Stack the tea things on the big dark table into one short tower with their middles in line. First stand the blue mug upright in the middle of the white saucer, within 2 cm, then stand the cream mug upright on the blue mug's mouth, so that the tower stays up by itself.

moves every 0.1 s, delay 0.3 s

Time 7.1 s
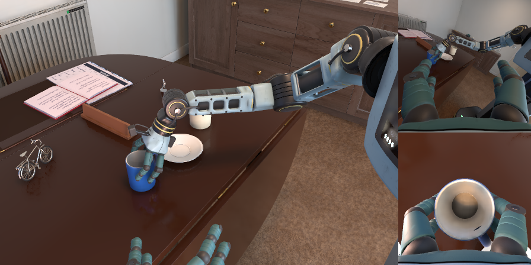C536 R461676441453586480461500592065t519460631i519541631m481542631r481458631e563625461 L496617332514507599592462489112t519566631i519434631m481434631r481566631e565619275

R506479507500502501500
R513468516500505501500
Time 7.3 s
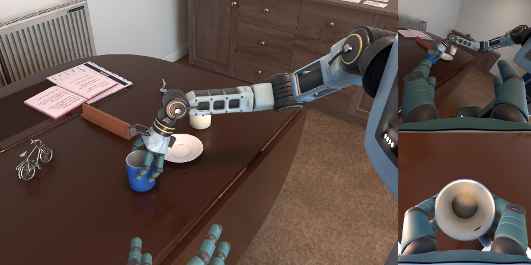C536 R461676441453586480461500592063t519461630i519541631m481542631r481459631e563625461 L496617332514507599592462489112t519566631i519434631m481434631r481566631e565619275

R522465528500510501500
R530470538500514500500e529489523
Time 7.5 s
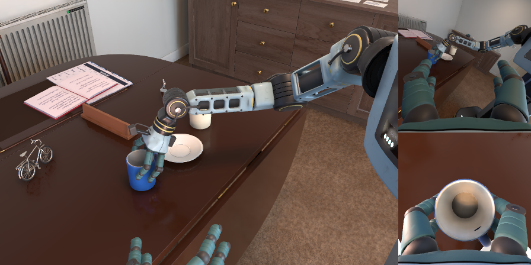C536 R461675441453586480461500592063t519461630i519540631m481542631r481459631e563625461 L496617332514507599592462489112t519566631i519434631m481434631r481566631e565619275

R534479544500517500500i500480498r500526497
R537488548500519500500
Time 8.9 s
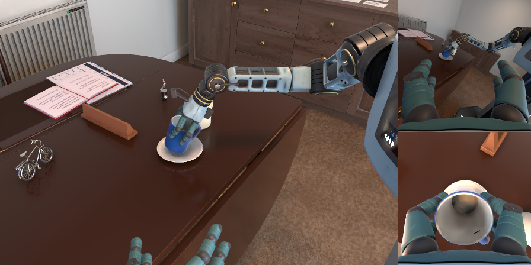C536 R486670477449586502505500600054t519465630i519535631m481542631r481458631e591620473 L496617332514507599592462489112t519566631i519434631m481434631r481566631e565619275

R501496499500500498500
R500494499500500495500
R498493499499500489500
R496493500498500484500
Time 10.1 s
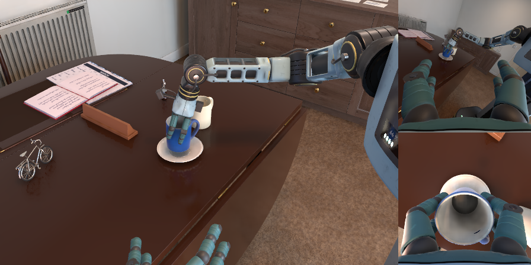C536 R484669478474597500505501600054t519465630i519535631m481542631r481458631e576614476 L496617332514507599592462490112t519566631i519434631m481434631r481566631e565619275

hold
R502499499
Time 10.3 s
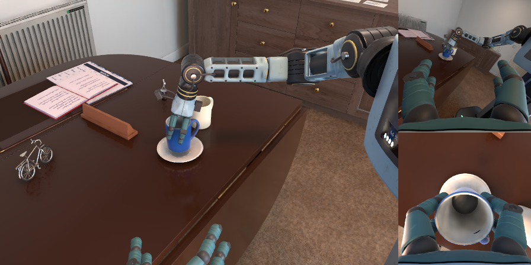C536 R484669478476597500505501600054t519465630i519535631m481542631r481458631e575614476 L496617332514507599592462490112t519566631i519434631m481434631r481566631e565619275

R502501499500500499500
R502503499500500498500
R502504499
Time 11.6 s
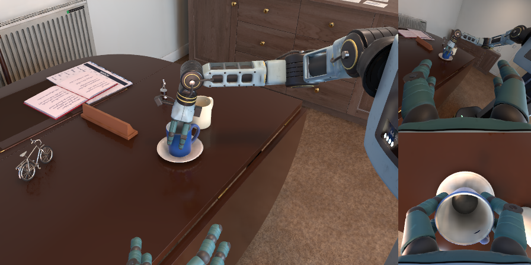C536 R484674477477597500505501600054t519465630i519535631m481542631r481458631e574615474 L496617332514507599592462489112t519566631i519434631m481434631r481566631e565619275

hold
hold
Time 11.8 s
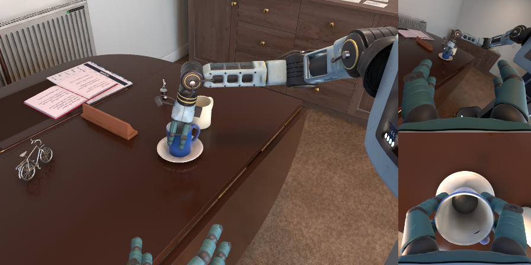C536 R485675477477597500506501600054t519465630i519535631m481542631r481458631e574615474 L496617332514507599592462489112t519566631i519434631m481434631r481566631e565619275

hold
hold
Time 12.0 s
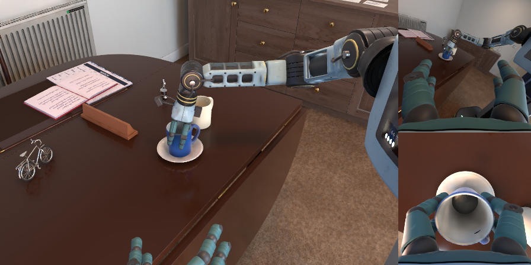C536 R484674477477597500505501600054t519465630i519535631m481542631r481458631e574615474 L496617332514507599592462489112t519566631i519434631m481434631r481566631e565619275

Rt500508500i501486498m501479498r501521498
R501499499t500503500i500494500m500491500r500509500
Rt500499500i500501500m500501500r500499500
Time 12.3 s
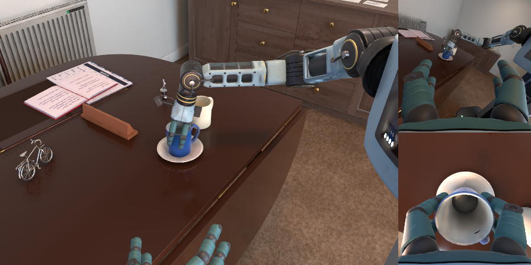C536 R484674477477597500505501600054t519465630i519535631m481542631r481458631e574615474 L496617332514507599592462489112t519566631i519434631m481434631r481566631e565619275

Rt500497500i500503500m500503500r500497500
Rt500495500i500504500m500504500r500496500
Rt500487500i500513500m500510500r500490500
Rr500492500
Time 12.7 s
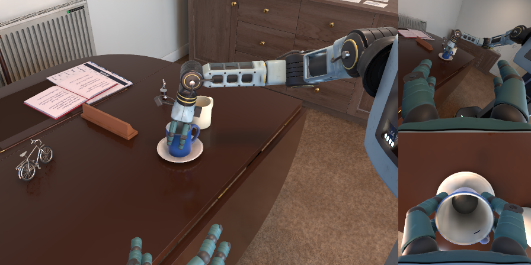C536 R484674477477597500505501600057t519464630i519537631m481544631r481457631e574615474 L496617332514507599592462489112t519566631i519434631m481434631r481566631e565619275

Rt500493501i500508500m500503500r500497500
Rm500497500r500502500
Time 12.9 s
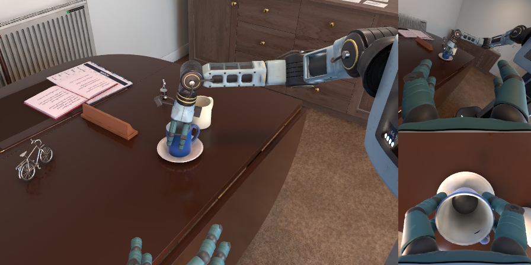C536 R484674477477597500505501600060t519462630i519538631m481545631r481455631e573615474 L496617332514507599592462489112t519566631i519434631m481434631r481566631e565619275

hold
hold
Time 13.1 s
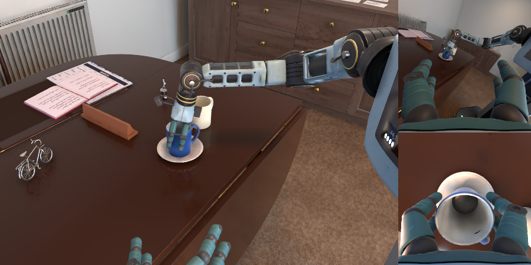C536 R484675477477597500505501600076t519453631i519546631m481551631r481449631e573615474 L496617332514507599592462489112t519566631i519434631m481434631r481566631e565619275

R501491499t499494500i500507500m500505500r500495500
R501481499
R501464499
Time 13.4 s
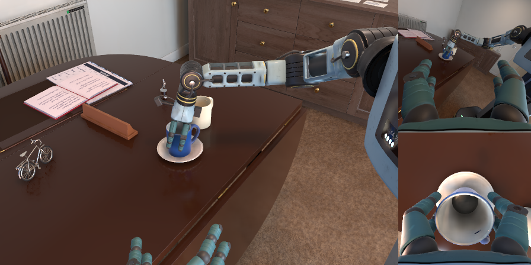C536 R484675477477597500505501600081t519451631i519548631m481550631r481450631e573615474 L496617332514507599592462489112t519566631i519434631m481434631r481566631e565619275

R503450501
R507443510500497503500e508482513
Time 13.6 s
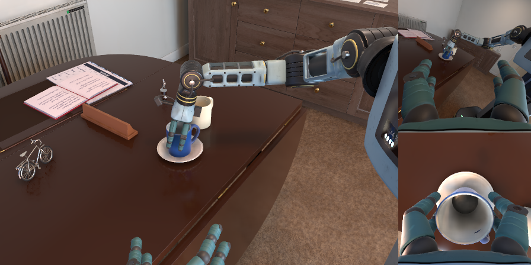C536 R484674477477597500505501600087t519448632i519551631m481551631r481449631e573615474 L496617332514507599592462489112t519566631i519434631m481434631r481566631e565619275

R512445521499493505500e516485512
R519458536499487508500e525493509
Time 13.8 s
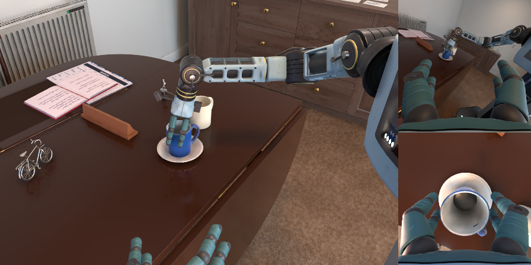C536 R484670477477597500505501600092t518446632i519554631m481554631r481446631e574613476 L496617332514507599592462489112t519566631i519434631m481434631r481566631e565619275

R525472548499484510500e530501504
R529485556499481512500e530507500
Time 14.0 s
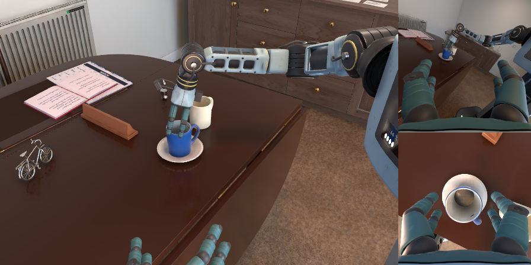C536 R485659479476597500504501600093t518445632i519555631m481554631r481446631e575610478 L496617332514507599592462489112t519566631i519434631m481434631r481566631e565619275

R530493559499481513500
R531500560499480513500
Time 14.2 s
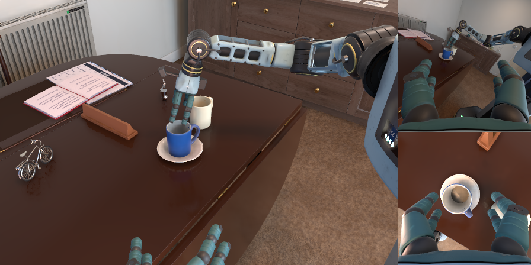C536 R488652484472596497497502600093t518445632i519555631m481554631r481446631e578608480 L496617332514507599592462489112t519566631i519434631m481434631r481566631e565619275

R530505559499481513500
R527511554499483511500
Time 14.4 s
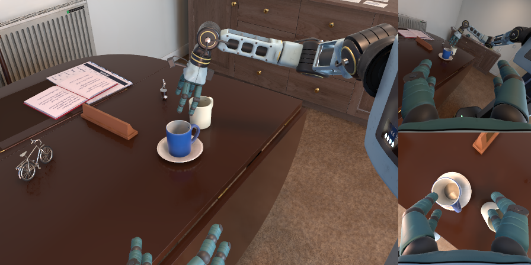C536 R491650491467594494489502599093t518445632i519555631m481554631r481446631e583609480 L496617332514507599592462489112t519566631i519434631m481434631r481566631e565619275

R524516546500487509500
R517517531500491506500
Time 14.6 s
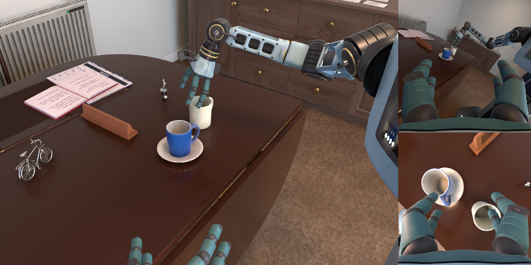C536 R496650503460591488475502597093t518445632i519555631m481554631r481446631e587611479 L496617332514507599592462489112t519566631i519434631m481434631r481566631e565619275

R511516518500495504500
R506511507
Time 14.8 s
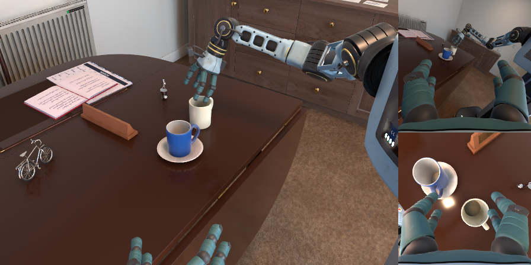C536 R500651511456588482466502594093t518445632i519555631m481554631r481446631e588611479 L496617332514507599592462489112t519566631i519434631m481434631r481566631e565619275

R503506502501499501500
hold
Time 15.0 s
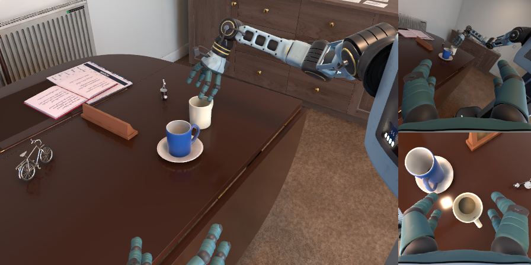C536 R502654517454586480461501592093t518445632i519555631m481554631r481446631e588610480 L496617332514507599592462489112t519566631i519434631m481434631r481566631e565619275

hold
hold
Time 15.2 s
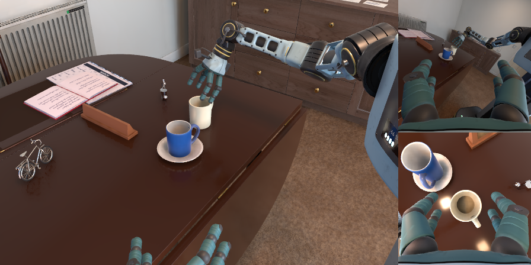C536 R503656518453586479460501592093t518445632i519555631m481554631r481446631e587611480 L496617332514507599592462489112t519566631i519434631m481434631r481566631e565619275

R500506500t500504500i500496500m500497500r500503500
R500514500t500503500i500494501m500494501r500506501
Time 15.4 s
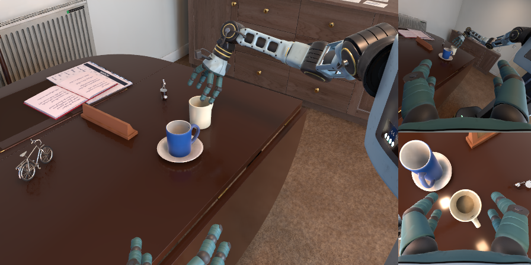C536 R503657518453586480460500592093t518445632i519555631m481554631r481446631e587611479 L496617332514507599592462489112t519566631i519434631m481434631r481566631e565619275

R500526500t500503500i500497500m500497500r500503500
R500535500t500503500i500494500m500494500r500506500
R500539500500500500500t500503499i500497499m500498499r500502499
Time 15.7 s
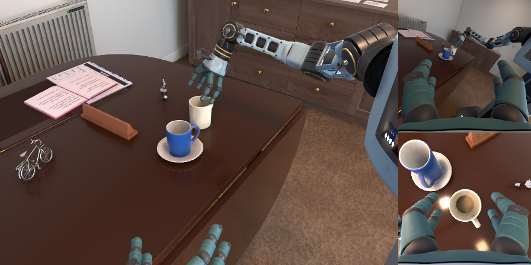C536 R503657518453586480460500592093t518445632i519555631m481554631r481446631e587611479 L496617332514507599592462489112t519566631i519434631m481434631r481566631e565619275

R500538500t500504499i500497499m500497499r500503499
R501531500t500504500i500496500m500496500r500504500e487509493
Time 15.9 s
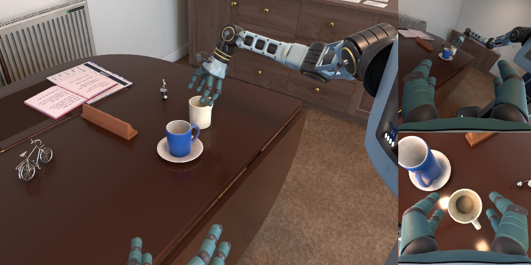C536 R503660518453586480460500592086t518448631i519551632m481551632r481449632e587611479 L496617332514507599592462490112t519566631i519434631m481434631r481566631e565619275

R502522499t500506500i500495500m500495500r500505500
R502512499t500506500i500495500m500495500r500505500
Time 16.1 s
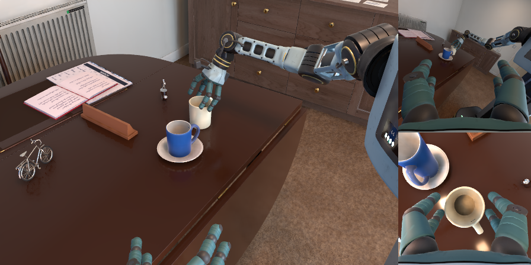C536 R502667518453586479460500592082t518450631i519548631m481548632r481452632e585613478 L496617332514507599592462490112t519566631i519434631m481434631r481566631e565619275

Rt500505500i500495500m500495500r500505500
R501501499t500505500i500495500m500495500r500501500
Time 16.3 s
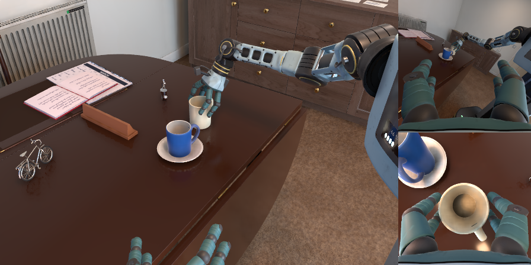C536 R502673518453586479460500592078t518453631i519547631m481547631r481453631e583614477 L496617332514507599592462490112t519566631i519434631m481434631r481566631e565619275

Rt500501500i500499500m500499500r500501500
Rt500507500i500489500m500489500r500511500
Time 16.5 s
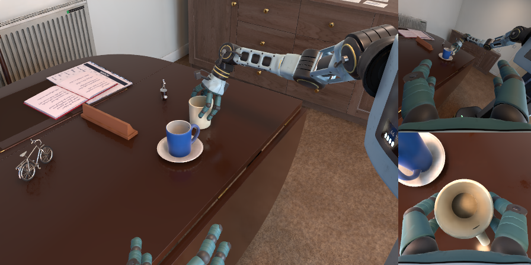C536 R502676518453586479460500592071t518456631i519544631m481544631r481455631e582615476 L496617332514507599592462490112t519566631i519434631m481434631r481566631e565619275

Rt500513499i500480498m500480498r500521498
Rt500517498i500474496m500474496r500526496
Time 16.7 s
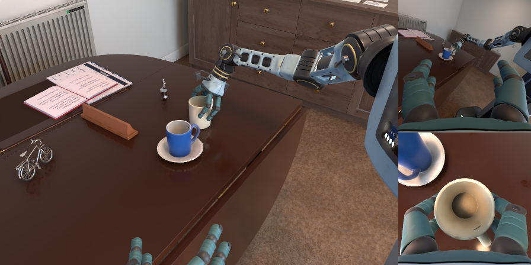C536 R502676518453586480460500592068t518458631i519543631m481543631r481456631e582615476 L496617332514507599592462489112t519566631i519434631m481434631r481566631e565619275

hold
R501496500
R501489500r500525497
R501477499
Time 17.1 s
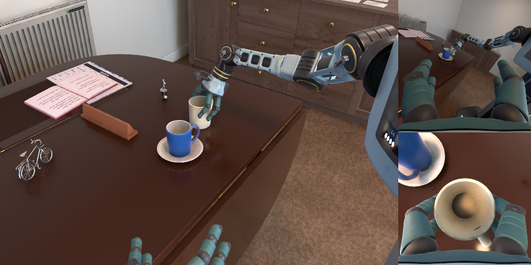C536 R502676518453586480460500592064t518460631i519541631m481542631r481458631e582615476 L496617332514507599592462489112t519566631i519434631m481434631r481566631e565619275

R500461497
R499449493500503500500
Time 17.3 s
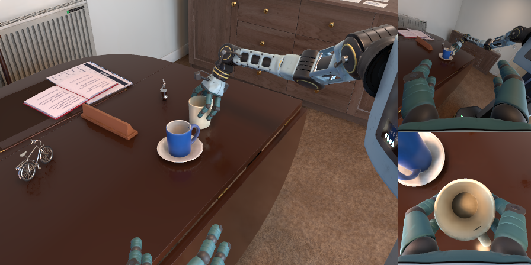C536 R502676518454586480460500592064t518461631i519540631m481541631r481458631e582615476 L496617332514507599592462489112t519566631i519434631m481434631r481566631e565619275

R497441489500506500500
R495441483500509500500e515496503
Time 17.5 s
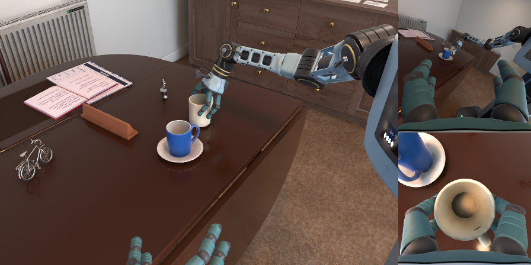C536 R502674519453586480460500592064t518461631i519540631m481541631r481458631e583615477 L496617332514507599592462489112t519566631i519434631m481434631r481566631e565619275

R492443476500512500500
R489450468500514499500
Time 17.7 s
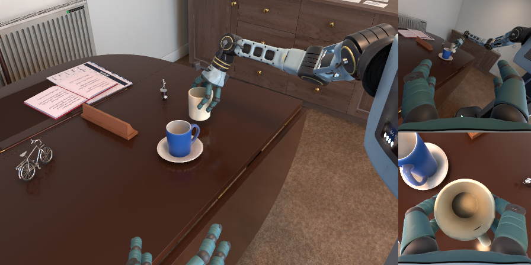C536 R502665518453586480461500592064t518461631i519540631m481541631r481458631e585613478 L496617332514507599592462489112t519566631i519434631m481434631r481566631e565619275

R485458460500515499500
R482470453500516500500
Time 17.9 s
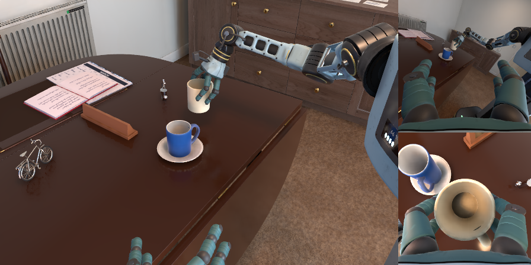C536 R501657516453586482465500594064t518461631i519540631m481541631r481458631e588612479 L496617332514507599592462489112t519566631i519434631m481434631r481566631e565619275

R480481447499516500500
R479491444499515500500
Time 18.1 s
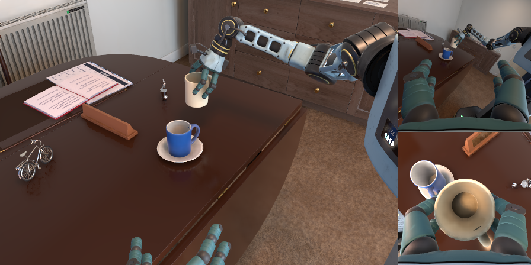C536 R499648510452587487474500597064t518461631i519540631m481541631r481458631e591612479 L496617332514507599592462489112t519566631i519434631m481434631r481566631e565619275

R478497443499514500500
R479502446499513500500e489504498
